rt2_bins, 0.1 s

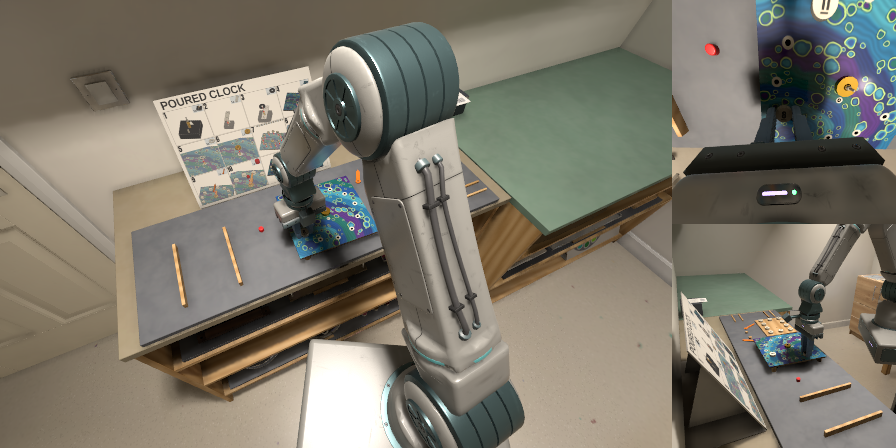R 440 270 59, 1 0 -100, 57 -82 0, 22. Base. Camera -5 155 697, 59 4 -80, 7 -100 0

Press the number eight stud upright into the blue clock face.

0 128 128 132 128 128 128 218 128 128 128
